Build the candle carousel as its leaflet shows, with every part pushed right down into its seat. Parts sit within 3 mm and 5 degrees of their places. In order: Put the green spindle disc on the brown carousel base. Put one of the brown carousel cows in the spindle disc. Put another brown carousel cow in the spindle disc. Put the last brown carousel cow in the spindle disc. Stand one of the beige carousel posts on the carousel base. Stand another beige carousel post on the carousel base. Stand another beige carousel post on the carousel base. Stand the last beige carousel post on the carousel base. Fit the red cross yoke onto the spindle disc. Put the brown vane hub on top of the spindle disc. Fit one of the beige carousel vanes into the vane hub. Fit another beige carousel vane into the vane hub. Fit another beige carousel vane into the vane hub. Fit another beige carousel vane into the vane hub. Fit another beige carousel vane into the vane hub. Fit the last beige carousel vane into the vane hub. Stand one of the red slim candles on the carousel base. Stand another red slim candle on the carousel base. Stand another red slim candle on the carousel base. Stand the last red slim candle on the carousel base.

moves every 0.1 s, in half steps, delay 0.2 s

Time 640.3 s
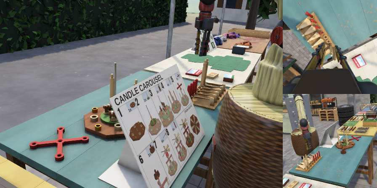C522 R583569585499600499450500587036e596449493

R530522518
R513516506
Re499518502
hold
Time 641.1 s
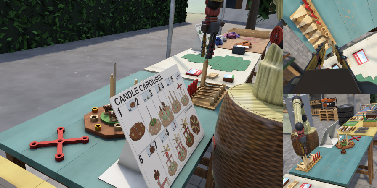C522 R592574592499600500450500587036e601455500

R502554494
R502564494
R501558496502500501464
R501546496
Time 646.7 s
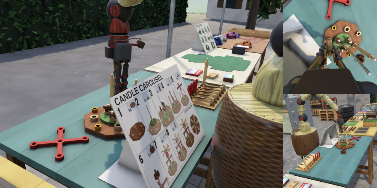C522 R480583457499600501451499587015e555442437

hold
hold
Re500518500
Re500518500
hold
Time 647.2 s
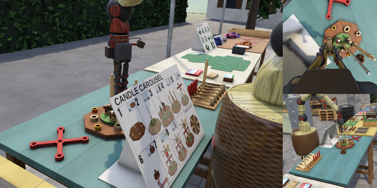C522 R480583457499600501451499587015e555441437

R503498499
R501500498
R499504497497500501500
R500506500
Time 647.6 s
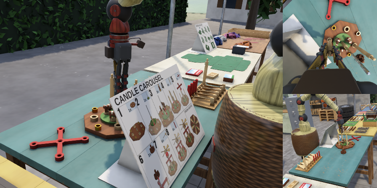C522 R480583457499600501451499587015e556443437

R502508501
R504508501
R502512501
R502516501
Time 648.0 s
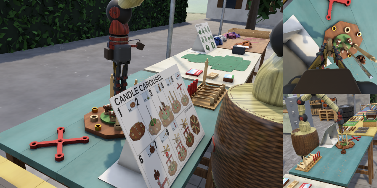C522 R480585457499600499451500587015e555443438

R503520499
R503518499
R502512501
R502506501
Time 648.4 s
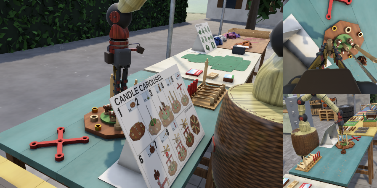C522 R480588457499600500451500587015e553445438

hold
hold
R502502501500500500514
R502498501
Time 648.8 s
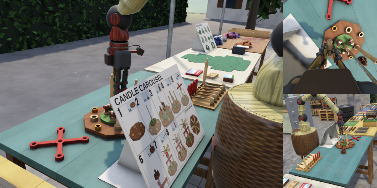C522 R480589457499600500451500587015e552446438

hold
hold
hold
R504494501
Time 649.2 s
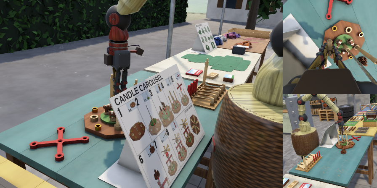C522 R480589457500600500451500587016e552446438

hold
hold
hold
hold
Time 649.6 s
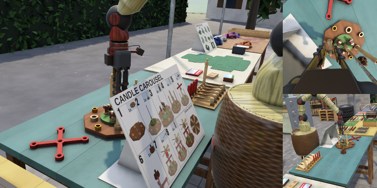C522 R480589457499600500451500587030e552446438

hold
hold
R502470501
R502442501
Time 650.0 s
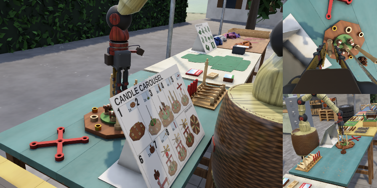C522 R480589457499600500451500587030e552446438

R506412506
R518406516500502500500
R537422546500504500500
R562456573
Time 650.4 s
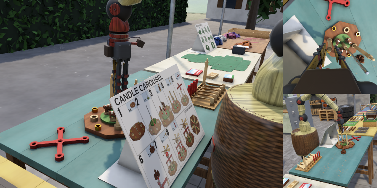C522 R480580457499600500451500587030e557441437

R579482592499504497500
R580490596499506497500
R580494596501506498500
R580496594503506499500
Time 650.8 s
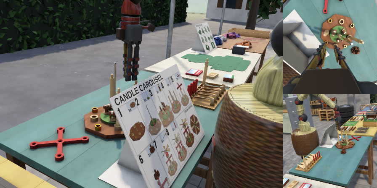C522 R490569469498600499453500588030e568435439

R581498592503504499500
R581498592501504498500
R581498592501504498500
R580498594503506499500
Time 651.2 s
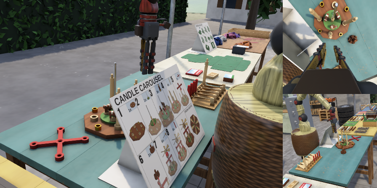C522 R506568489498600499456500590030e575433445

R578498594503506499500
R579498592503506499500
R579498592
R581498592503504497507
